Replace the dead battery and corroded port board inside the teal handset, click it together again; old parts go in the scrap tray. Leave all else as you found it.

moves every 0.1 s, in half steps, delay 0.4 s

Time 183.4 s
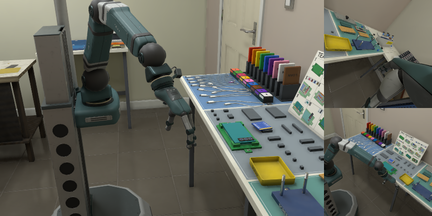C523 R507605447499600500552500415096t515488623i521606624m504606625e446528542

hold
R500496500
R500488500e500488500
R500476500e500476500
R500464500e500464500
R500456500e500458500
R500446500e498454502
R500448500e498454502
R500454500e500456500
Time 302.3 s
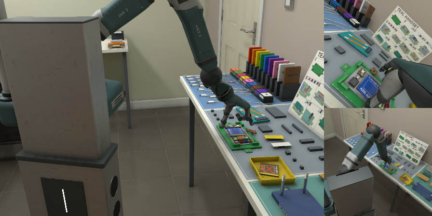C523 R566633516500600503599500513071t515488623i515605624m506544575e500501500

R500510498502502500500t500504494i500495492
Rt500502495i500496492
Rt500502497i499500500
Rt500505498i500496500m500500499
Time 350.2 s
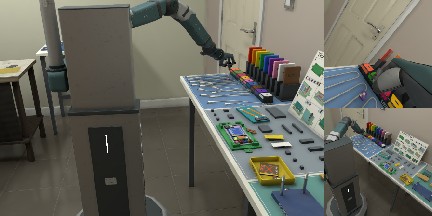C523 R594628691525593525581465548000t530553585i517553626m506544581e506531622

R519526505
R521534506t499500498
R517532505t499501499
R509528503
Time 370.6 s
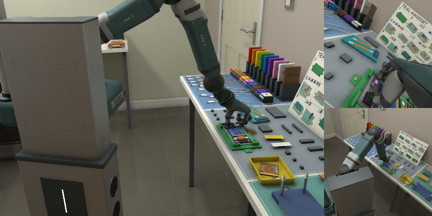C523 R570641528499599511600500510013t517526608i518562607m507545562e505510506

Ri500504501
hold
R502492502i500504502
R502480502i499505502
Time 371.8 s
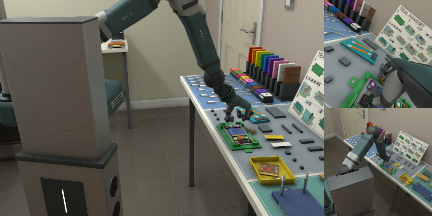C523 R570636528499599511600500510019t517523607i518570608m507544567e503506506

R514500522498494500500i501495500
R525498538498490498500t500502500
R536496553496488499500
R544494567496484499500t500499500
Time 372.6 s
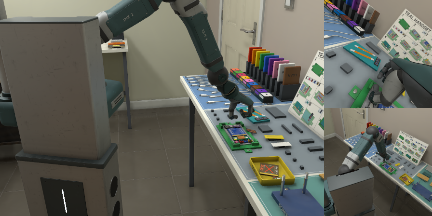C523 R575636536498600510599500516010t518529606i518564608m507544574e503509509

R535500559498488498500t500501500
R521510537
R509518519500496498500
R503514506
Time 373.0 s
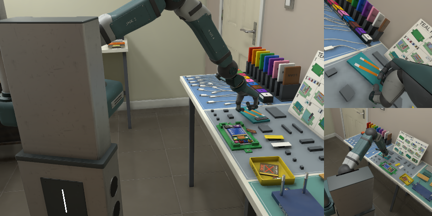C523 R585635551498600505596501529008t518530606i518563608m507544574e505516516

hold
hold
hold
R500512500
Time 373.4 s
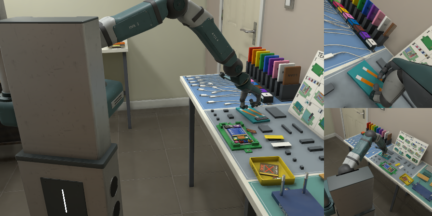C523 R590637560498600504594501534008t518531606i518563607m507544574e507522520

R500524500
R500528498
R500522498
R498514498
R500506500
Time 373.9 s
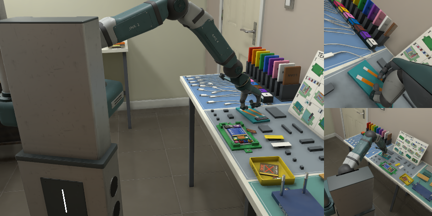C523 R590638560498600504594500534008t518531606i518563607m507544574e507524520

hold
Rt500505501i500496501
hold
Rt500504500i500496500
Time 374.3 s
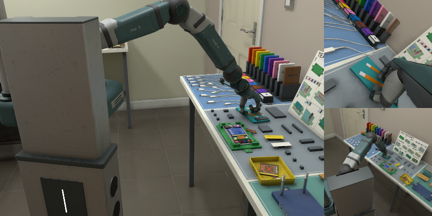C523 R590643560498600504594500534008t518531606i518563607m507544574e509527520

Rt500502500i501495500
Ri501495500
Rt500501500
Rt500497500i500495500
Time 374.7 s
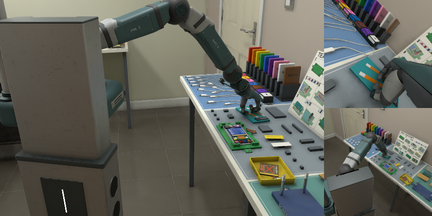C523 R590642560499600504594500534002t518535607i518560608m507544574e509527520

Rt500499499i500499499
R498504500t500502498i500498498m500500497
hold
R500500500t500504498i500498499m500500497
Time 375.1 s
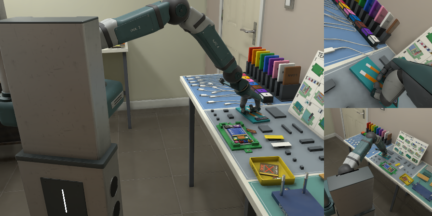C523 R590642560499600504594500534000t518536607i519557608m507544574e509527520

R500490500m500500497
R500480500m500500497
R500472500i501497499m500500497
R500476500
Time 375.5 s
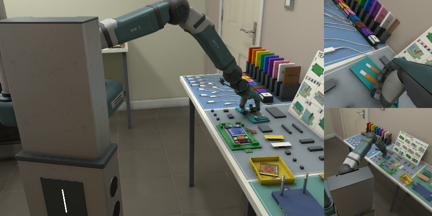C523 R590643560499600504594500534000t518535606i519556607m507544571e509527520

R500486500t501503499m500500497
R500494500
hold
Ri500496499m500501498
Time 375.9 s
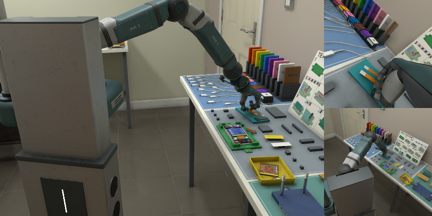C523 R590639560499600504594500534000t517535606i519556608m507544568e508524520

R500498500
R500488498
R495478495500502500500t500503499m500500501
R484478476502504500500i501497498
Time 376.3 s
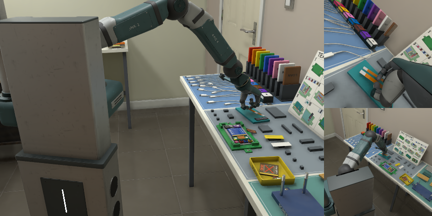C523 R590637560498600504594500534000t518535606i519556608m507544565e507523520

R472486456502508500500
R461494438502510502500
R453498427502512502500
R447500420502514502500
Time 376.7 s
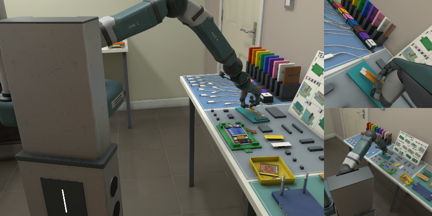C523 R589635559499600504594500534000t518535606i519555608m507545565e507521519

R447500420502514502500
R449500418502514502500
R449500418502516502500
R449500418502516502500
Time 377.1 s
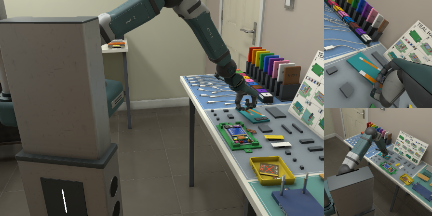C523 R581633546499600506597499526000t518535607i519555608m507545565e504513514

R449502419502516502500
R455508427500516502500
R463514437500514502500
R477526461
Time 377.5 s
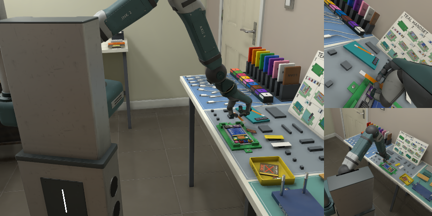C523 R570633529499600508599500515000t518535607i519555608m507545565e501505507

R491534483
R499532496500500500500
R502520500
R500510500
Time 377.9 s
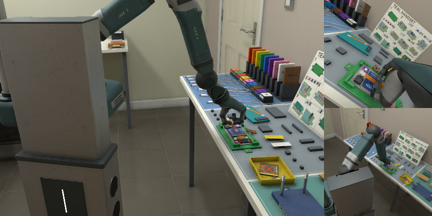C523 R561635516499600509600500505000t518535607i519555608m507545565e500501500

hold
hold
hold
R500496498
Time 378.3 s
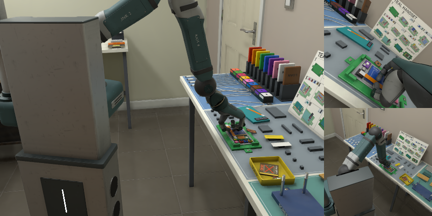C523 R561641515500600509600500504000t518535607i519555608m507545565e503505500

R500494498
R500496500
R500498500498498500500
R502500500498496500500
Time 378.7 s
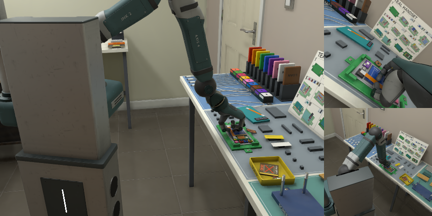C523 R561641515499600509600500505000t518535607i519555608m507545565e504506500

R502500500498496498500
R500500500498496498500
R500500502498496500500
R500502502
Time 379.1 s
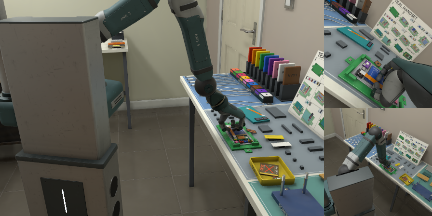C523 R561640515499600508600500505000t518535607i519555608m507545565e503505500

R500506500
hold
hold
hold
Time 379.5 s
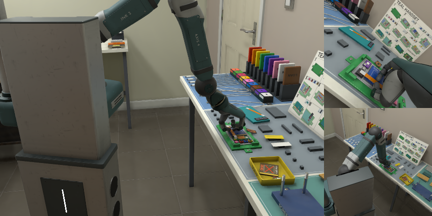C523 R561640515499600507600500508000t518535607i519555608m507545565e503505500

Rt500501499i500499499
Rt500499500i500499500
Rt500498500i500502500
Rt500495502i500505500
Rt500497500i499507500m500500501
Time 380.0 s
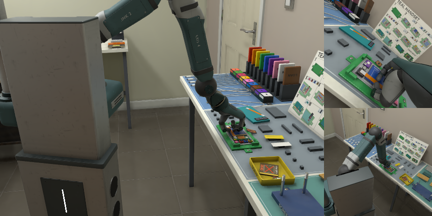C523 R561641515499600507600500508000t518535607i519555608m507545565e504506500

Rt500499500i499505500m500499505
Rt500501499m500500506
Rm499500506
R500498500m499500504
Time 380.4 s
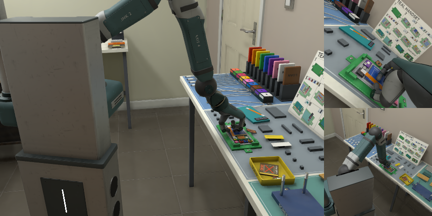C523 R561641515499600507600500508005t518532607i519558608m507545565e504506500

R500492500m500499503
R500490500m500500502
Rm500500501
hold
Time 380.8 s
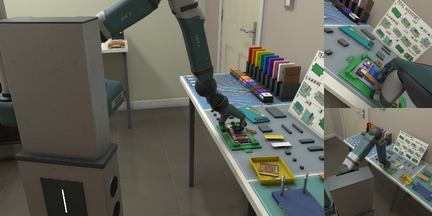C523 R561641515499600507600500508006t518532607i518562608m506544572e504506500

hold
R500502500498498500500
R500506502
R500506502498496500500
R500506502498496498500
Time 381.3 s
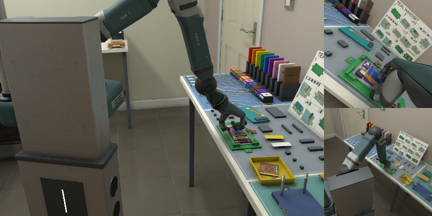C523 R561640515499600507600500508006t518532606i518562608m506544574e503505500

R500506502498496498500
R500506502
R500504500498498500500
hold
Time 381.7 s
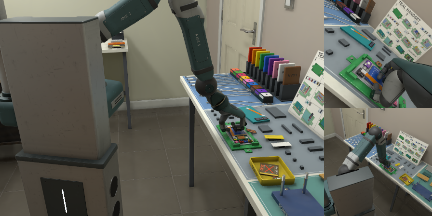C523 R561641515499600505599500510006t518532606i518562608m506544574e503505500

Rt500505500i500495500
hold
hold
Rt500498500i501495500
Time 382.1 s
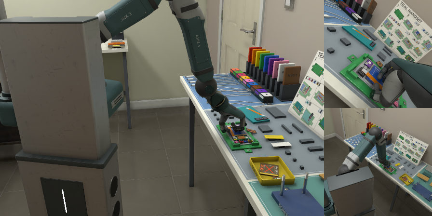C523 R561641515500600504599500512006t518532606i518562608m506544574e504506501

hold
Ri501495500
Rt500500499i499500500
Rt500503498i500499499m500500499
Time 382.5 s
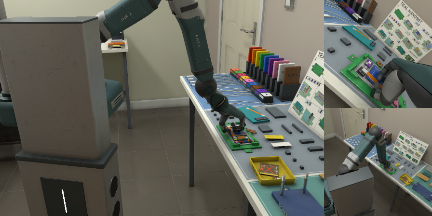C523 R561641515499600504599500512000t518535607i518558608m506544574e504506501

R498498500t500503499m500500497
R500492500t500503499i500498499
R500488500i500497499m500500497
R500492500498498500500m500500497
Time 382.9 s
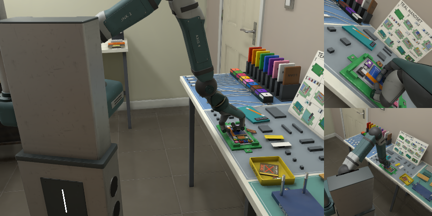C523 R562641515499600504599500512001t518533606i519554607m506544574e504506501

R500498500498496498500t500503499i501496498m500500497
R500500502498496498500m500500497
R500500502496496501500
R500500500496494501500m500500497
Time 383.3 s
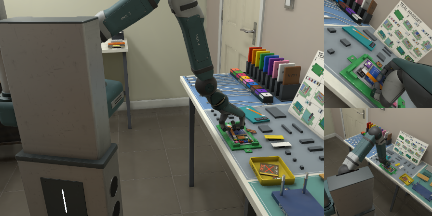C523 R561640515499600504599500512000t518535606i519555608m506544571e503505500

R500500500
R500500500498496498500
R500500502496496499500
R500500502496494499500
